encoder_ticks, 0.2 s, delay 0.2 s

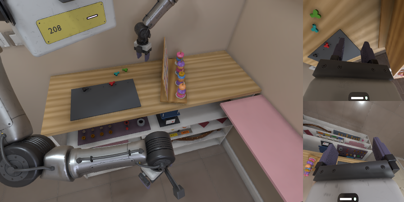R joints 43 14 -63 82 44 -93 55, 506 -42 1082, 0 0 -100, 0 -100 0, 94. L joints -7 83 -103 126 -27 -48 36, -70 405 1028, 0 2 -100, 96 26 0, 46. Torso joints 662. Base. Camera 630 -195 1679, -46 45 -76, 69 73 1
2538,2209,1333,2983,2545,988,2678,94,1970,2987,875,3480,1741,1501,2459,46,662,0,0,2048

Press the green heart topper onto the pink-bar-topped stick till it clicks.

2538,2209,1333,2982,2544,989,2677,94,1952,2839,766,3326,1610,1444,2225,46,662,0,0,2048
